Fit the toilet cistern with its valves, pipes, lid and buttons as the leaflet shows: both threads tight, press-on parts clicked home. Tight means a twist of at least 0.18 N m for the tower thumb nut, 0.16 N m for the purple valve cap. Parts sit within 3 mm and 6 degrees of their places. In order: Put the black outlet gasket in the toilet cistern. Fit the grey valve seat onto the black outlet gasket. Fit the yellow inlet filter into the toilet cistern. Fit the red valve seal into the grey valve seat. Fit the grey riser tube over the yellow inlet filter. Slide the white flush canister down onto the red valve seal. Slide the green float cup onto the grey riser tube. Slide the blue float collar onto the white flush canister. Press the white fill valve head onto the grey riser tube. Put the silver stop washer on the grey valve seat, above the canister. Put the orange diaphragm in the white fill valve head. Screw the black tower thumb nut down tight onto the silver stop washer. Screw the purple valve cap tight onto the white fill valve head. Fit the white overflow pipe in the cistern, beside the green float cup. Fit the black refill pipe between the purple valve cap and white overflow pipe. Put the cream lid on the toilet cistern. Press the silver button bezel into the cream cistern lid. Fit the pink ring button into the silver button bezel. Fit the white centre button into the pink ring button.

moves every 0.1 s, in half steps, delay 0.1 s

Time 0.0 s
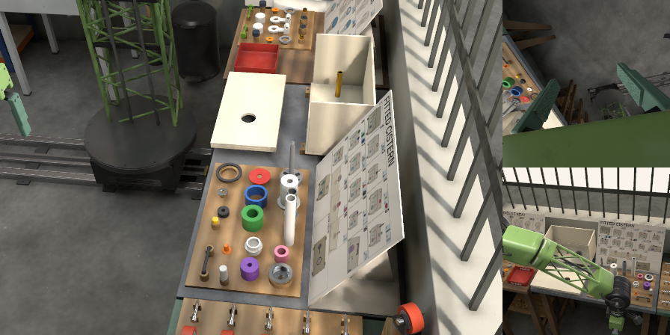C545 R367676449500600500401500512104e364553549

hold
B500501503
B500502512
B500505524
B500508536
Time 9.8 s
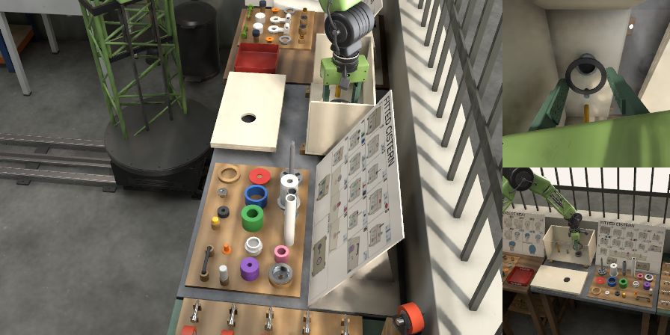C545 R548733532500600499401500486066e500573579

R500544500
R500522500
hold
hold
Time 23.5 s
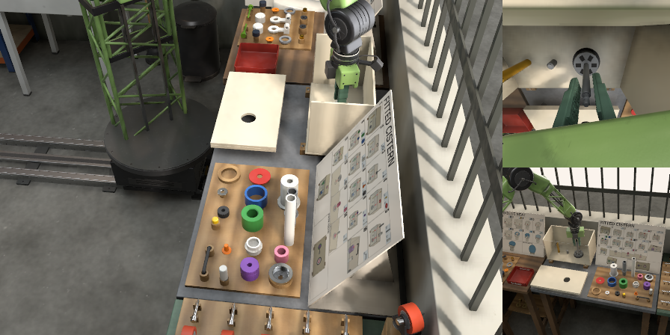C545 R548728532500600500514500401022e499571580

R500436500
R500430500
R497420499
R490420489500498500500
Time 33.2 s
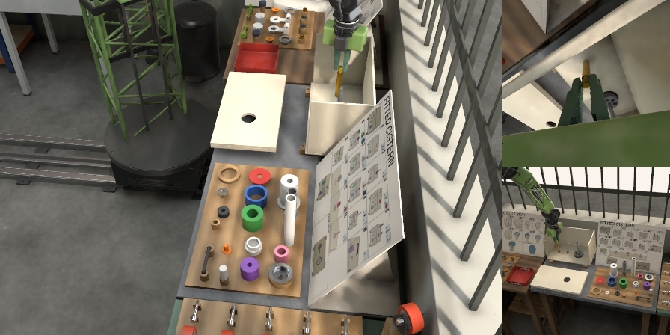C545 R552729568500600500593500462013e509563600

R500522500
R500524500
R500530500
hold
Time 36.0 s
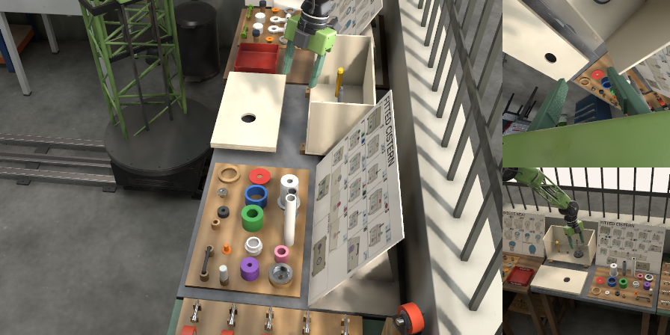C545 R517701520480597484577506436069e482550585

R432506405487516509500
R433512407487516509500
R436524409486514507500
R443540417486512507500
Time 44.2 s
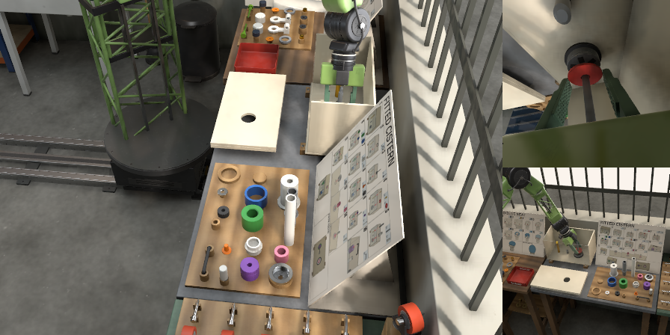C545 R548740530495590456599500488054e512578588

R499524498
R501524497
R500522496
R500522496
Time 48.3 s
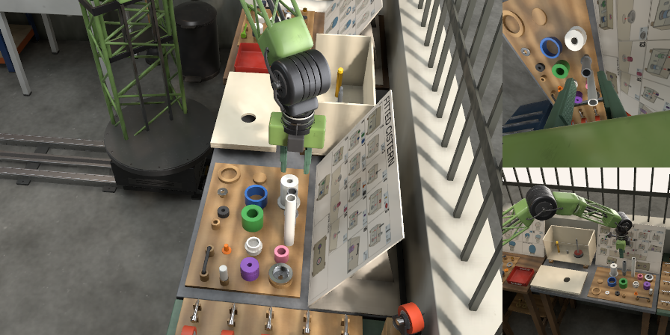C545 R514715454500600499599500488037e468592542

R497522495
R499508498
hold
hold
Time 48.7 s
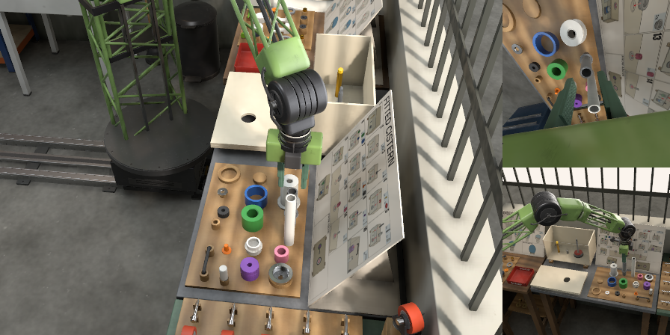C545 R513721451500600500599500488037e468598539

R501522502
R501544502
R501560502
R500558500
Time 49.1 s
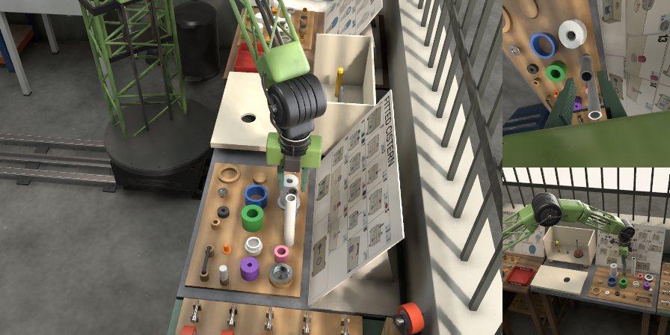C545 R513725452500600500599500488037e468600539

R500546500
R500536500
R500518500
hold
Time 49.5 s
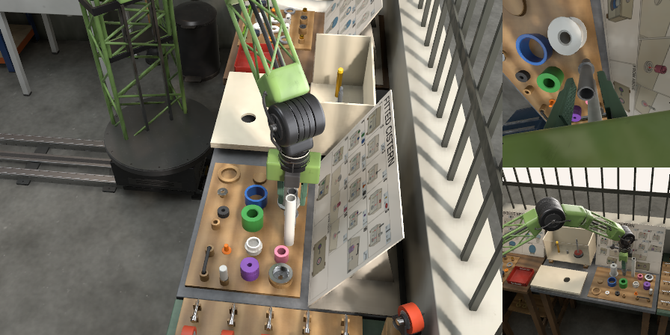C545 R513736452500600500599500488037e470607536

hold
R500500500500500500475
hold
hold
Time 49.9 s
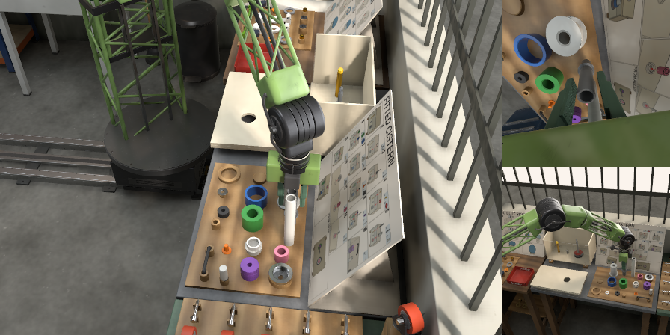C545 R513737452500600500599500488031e470607536

hold
hold
hold
hold
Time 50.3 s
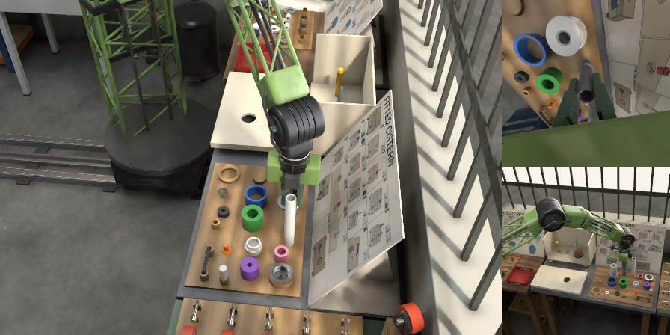C545 R513737452500600500599500488022e470607536

hold
R500474500
R500448500
R499422503
R500410500
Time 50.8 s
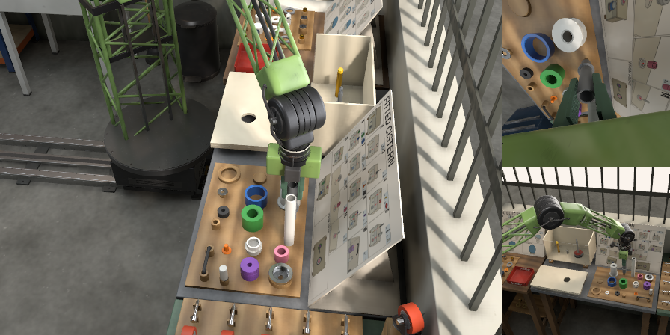C545 R513729452500600500599500488022e469604537

R500398500
R500390500
R501390506
R503396514
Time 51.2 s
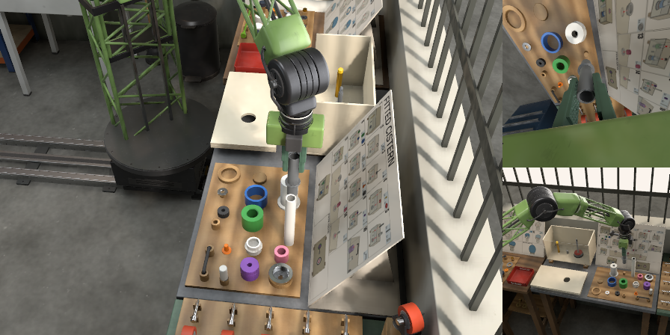C545 R513707452500600500599500488022e467591542

R512410536
R520426560
R529448582
R533466598
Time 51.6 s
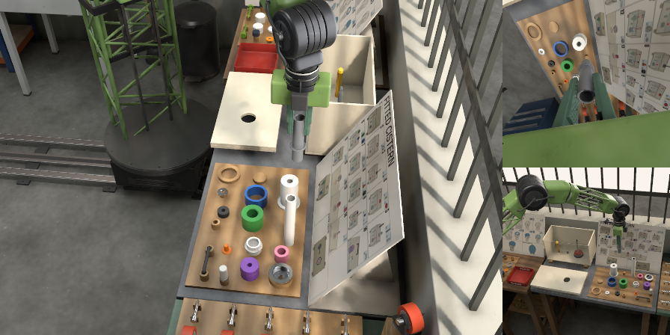C545 R516688462500600499599500487022e466576551

R534484604
R535492606
R535498606
R535498606
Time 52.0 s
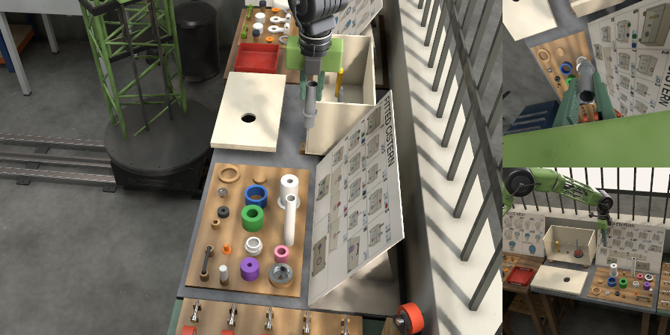C545 R524685484500600499599500488022e470561564

R535500606
R535500606
R536500608
R534498608
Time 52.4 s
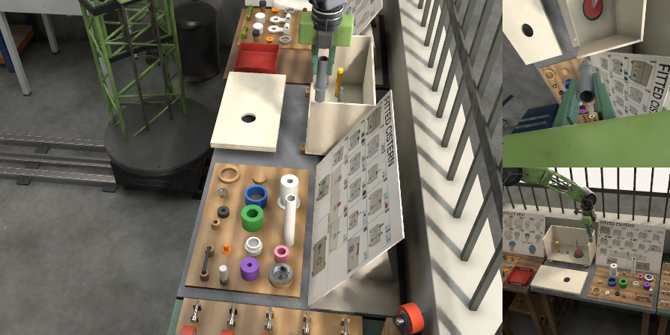C545 R532685507500600499599500488022e475551577

R535498606
R534500604
R535500606
R535500606
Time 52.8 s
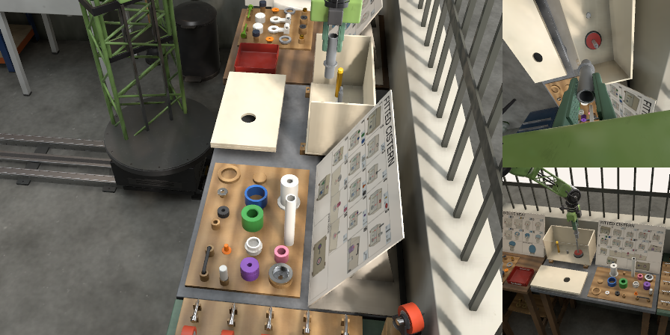C545 R540685531500600499599500488022e480544590

R535504606
R536510603
R534524600
R531540592
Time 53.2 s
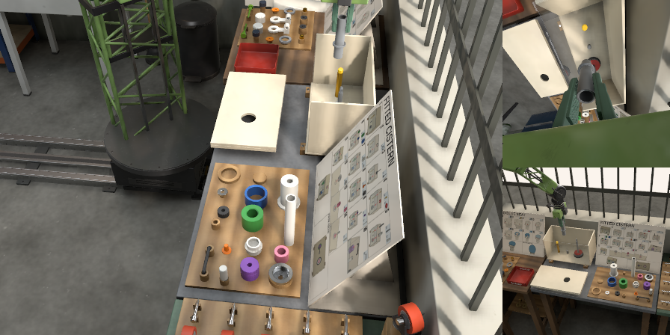C545 R548687553500600499599500488022e486540603

R524556571
R516566548
R509562525
R503546510
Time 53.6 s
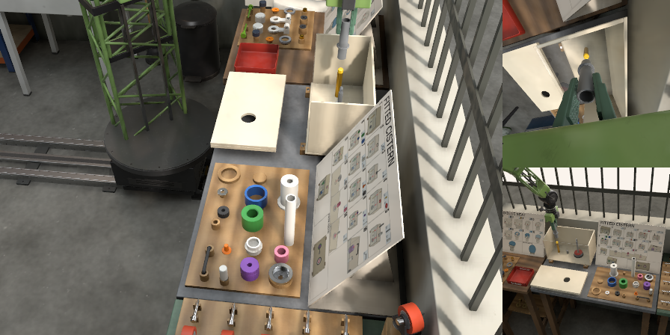C545 R552699567500600500599500488022e495543609

R499524503
hold
hold
hold
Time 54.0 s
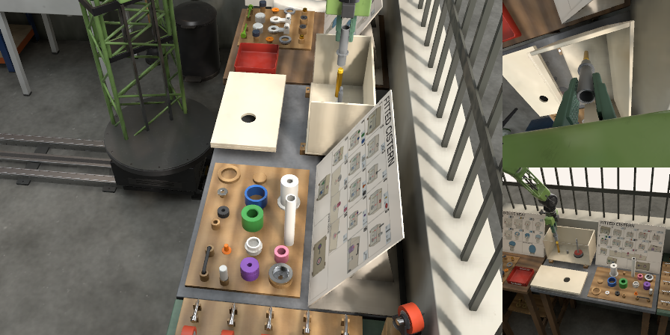C545 R552704568500600500599500488022e498547607

hold
R500512500
R500524500
R500526500
R500520500
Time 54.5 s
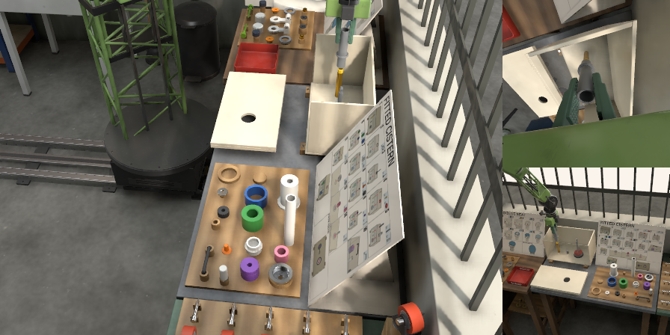C545 R552706568500600500599500488022e499548606

R500520500
R500526500
R500534500
R500540500
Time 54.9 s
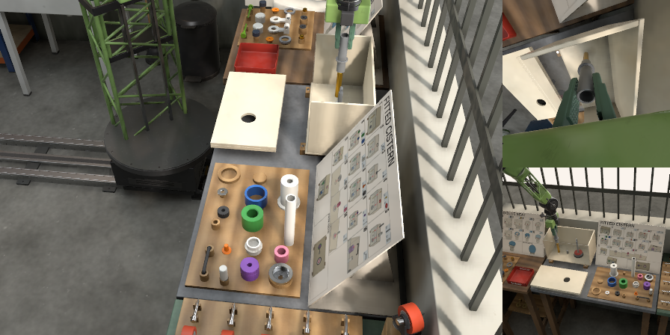C545 R552710568500600500599500488022e501550605

R500532500
hold
hold
R500534500
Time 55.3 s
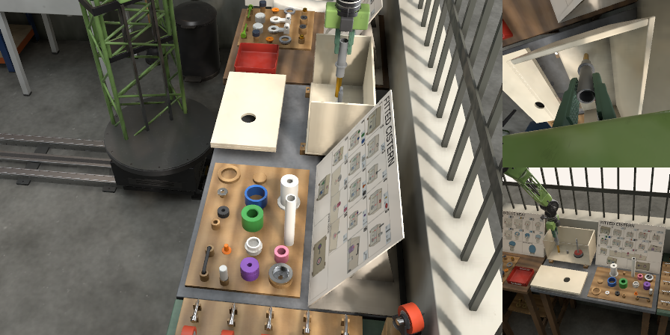C545 R552714568500600500599500488022e502553604

R500556500
R500570500
R500570500
R500564500
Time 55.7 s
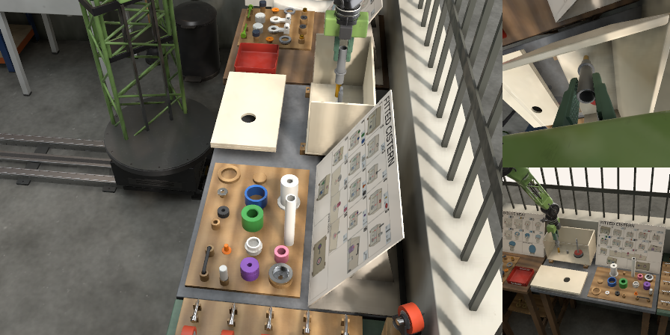C545 R552721568500600500599500488022e505558602

R500554500
R500542500
R500532500
R500530500
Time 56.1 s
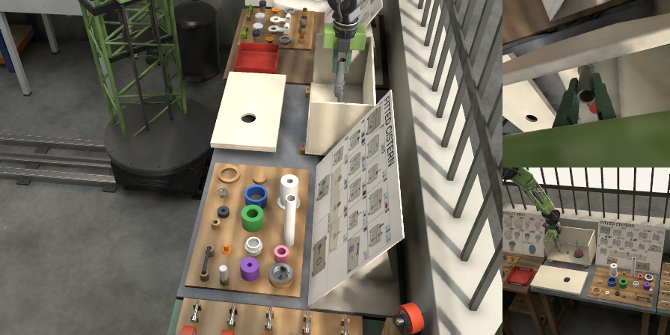C545 R552730568500600500599500488022e509564599

R500530500
R500530500
R500530500
hold
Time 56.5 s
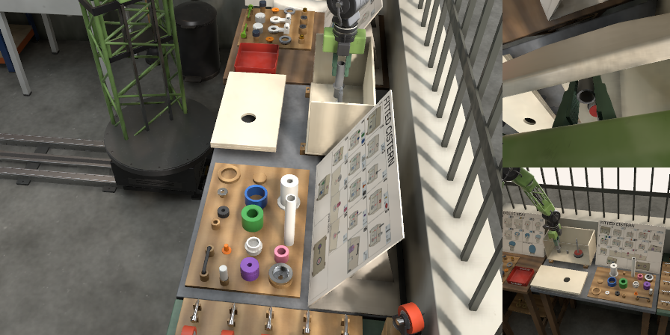C545 R552732568500600500599500488022e510566598

hold
R500516500
R500504500500498500511
R500500500
R500500500500500500500
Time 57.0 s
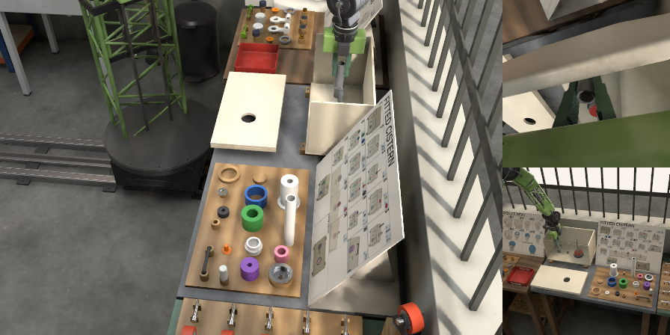C545 R552732568500600500599500488023e510566598

hold
R500496500
R500476500
R500452500
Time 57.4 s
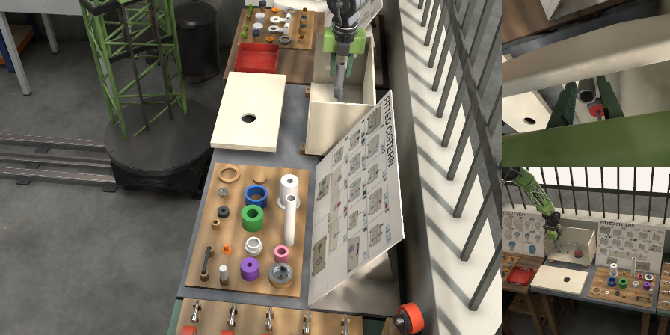C545 R552732568500600500599500488033e510565599

R500434500
R500428496500500500522
R493424483
R486420465
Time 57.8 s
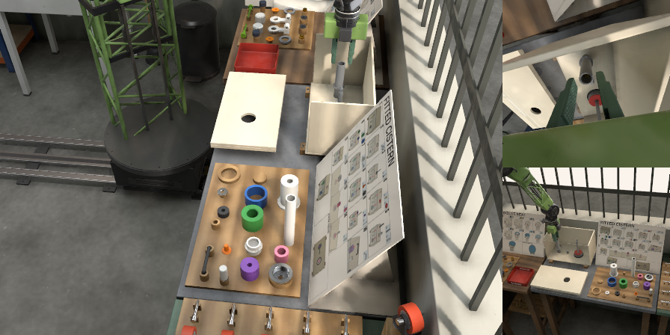C545 R552719568500600500599500488035e504556602

R476432438
R468450417
R463472404
R459486400
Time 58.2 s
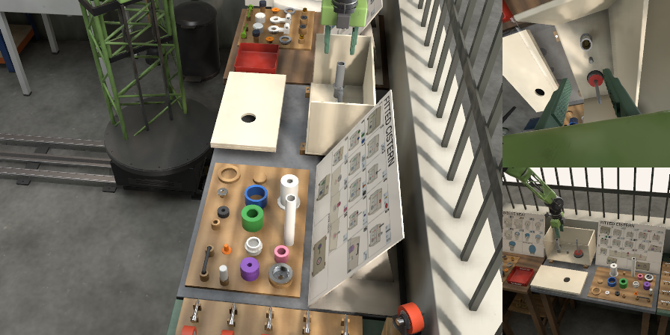C545 R548705555500600500599500488055e494549599

R459496397
R459500397
R459500397
R461500396
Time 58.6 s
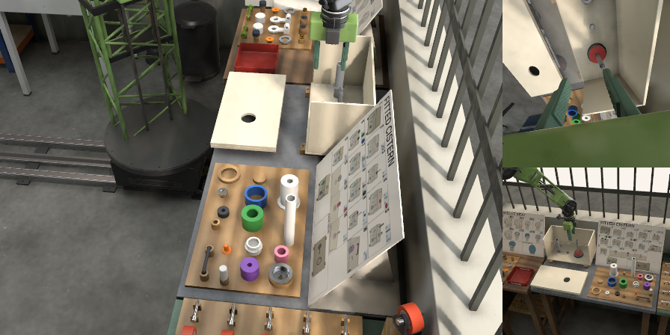C545 R538703533500600500599500488055e486551587

R461502396
R459500397
R459500395
R459502395
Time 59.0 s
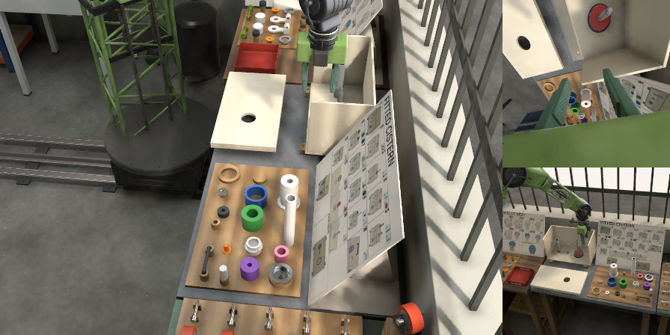C545 R530702511500600500599500488055e479557575

R461504396
R460506399
R460516399
R462530402
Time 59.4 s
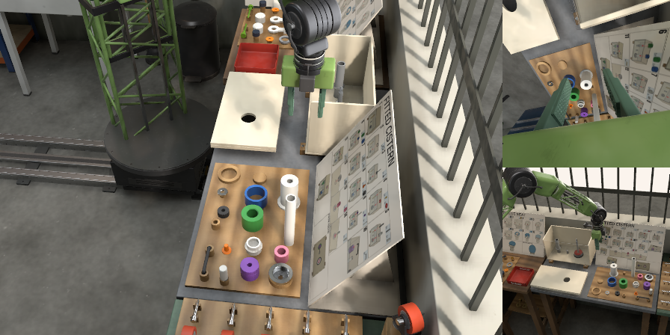C545 R521703488500600500599500488055e472565562

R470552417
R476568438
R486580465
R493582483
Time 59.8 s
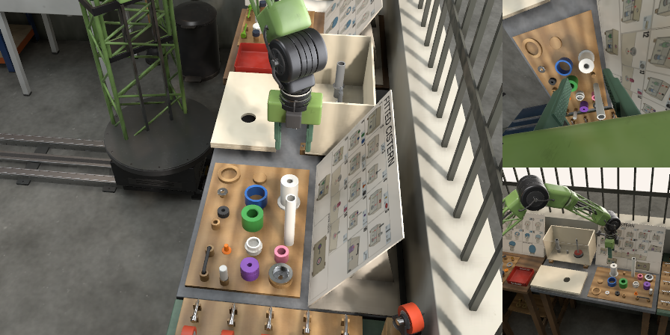C545 R514713470500600500599500488055e469579550

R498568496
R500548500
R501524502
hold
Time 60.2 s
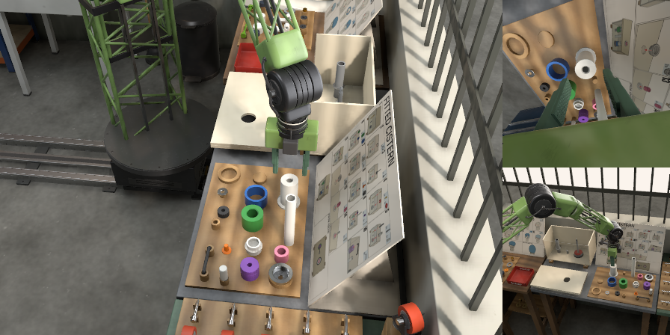C545 R513728468500600500599500488055e470589545

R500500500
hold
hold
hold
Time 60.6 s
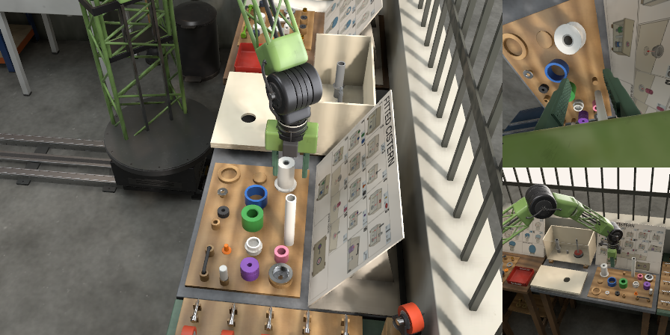C545 R513729468500600500599500488055e470590545

hold
R497500524
R495500550
R494498566
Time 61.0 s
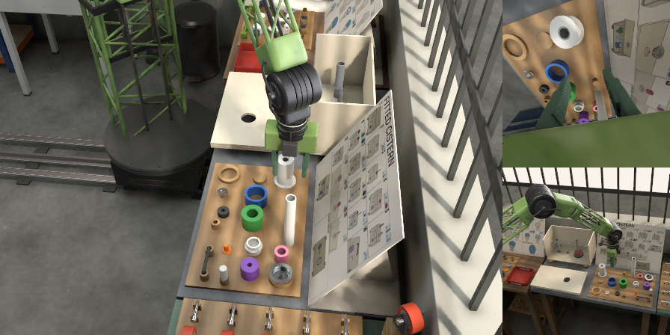C545 R512729470500600500599500488055e470589545

R494500566
R494500557
R496500543
R498500522
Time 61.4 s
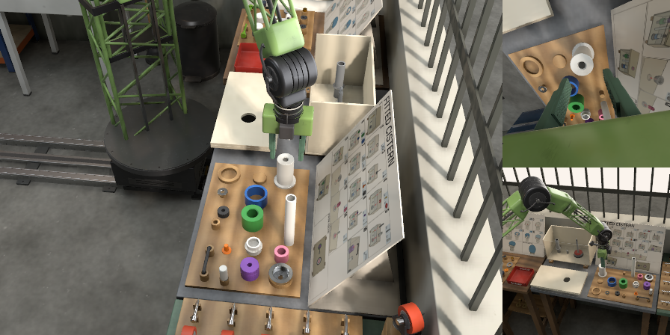C545 R511729484500600499599500488055e471580551

hold
R500500500
hold
R500504500
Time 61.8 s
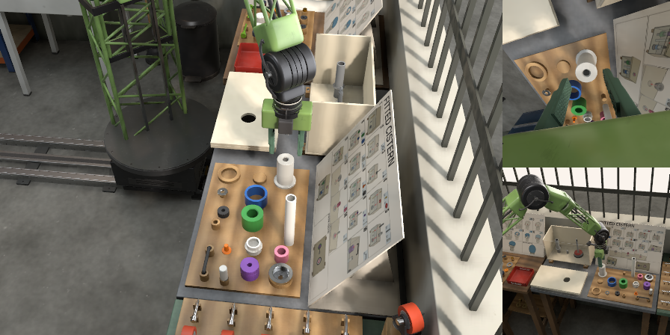C545 R511729486500600500599500488055e472579552

R500520500
R500538500
R499548498
R499548498
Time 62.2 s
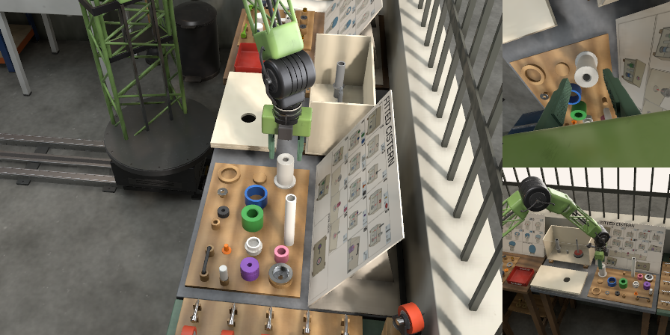C545 R511734486500600500599500488055e473582551

R500540500
R502530499
R500514500
hold
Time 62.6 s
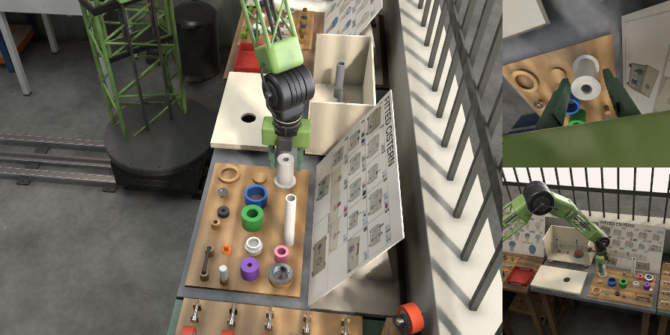C545 R511742486500600500599500488055e474588548

hold
R500500500500500500475
hold
hold
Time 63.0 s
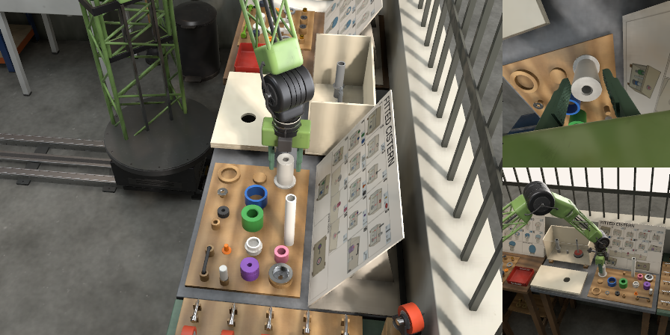C545 R511742486500600500599500488050e474588548

hold
hold
hold
hold
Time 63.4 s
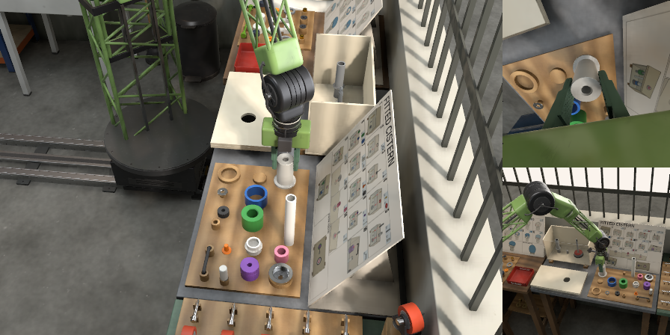C545 R511742486500600500599500488040e474588548

hold
R500476500
R500448500
R500420500
R500406500
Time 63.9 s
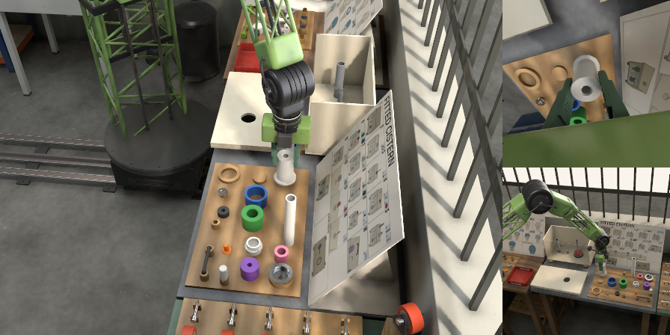C545 R511737486500600500599500488040e473584549

R500400500
R501396502
R503396501
R505398504
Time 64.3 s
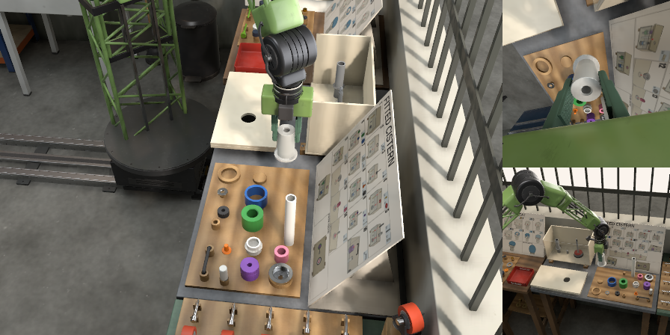C545 R511716486500600499599500488040e469570556

R514408518
R527424533
R542442555
R556460568
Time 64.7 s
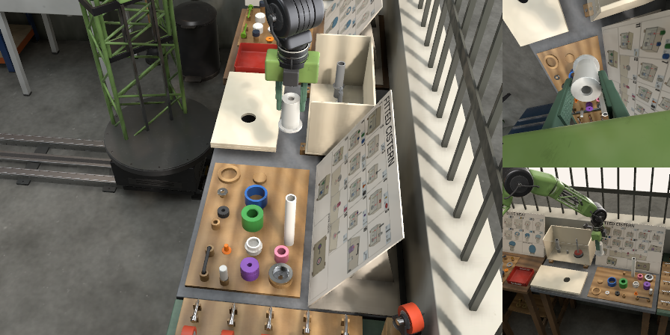C545 R514696490500600499599500488040e467558565

R562478576
R564490579
R565498581
R566502583
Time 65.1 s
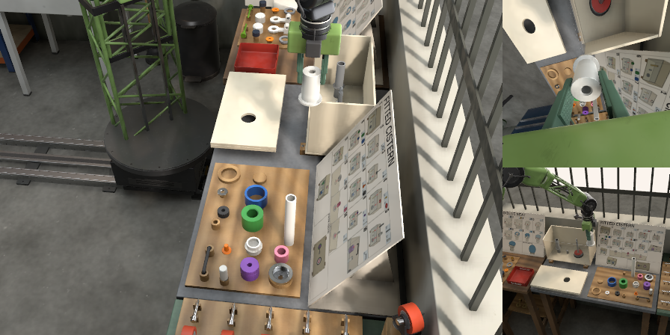C545 R527690506500600499599500488040e474552576

R565506581
R564508579
R556516568
R545526555
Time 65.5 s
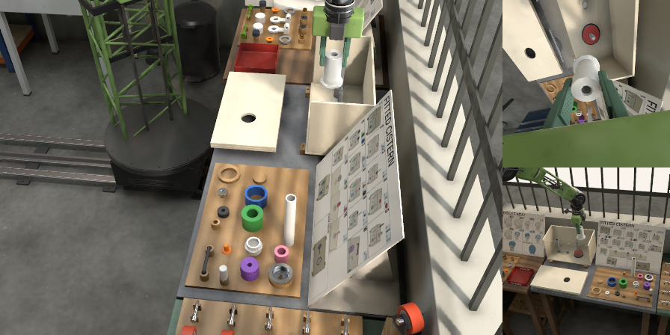C545 R541691524500600499599500488040e483550586

R527534533
R513534516
R505522504
R501508502
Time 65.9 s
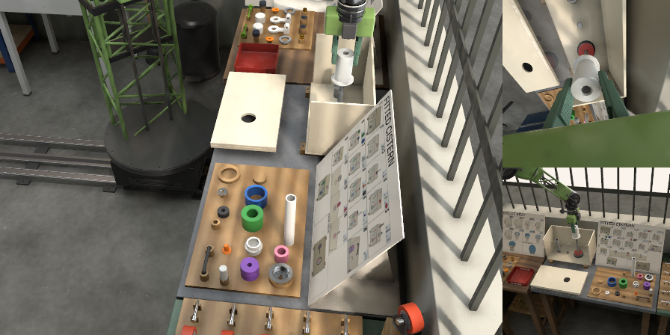C545 R548698532500600500599500488040e489553589

hold
hold
R499512498
R499522498
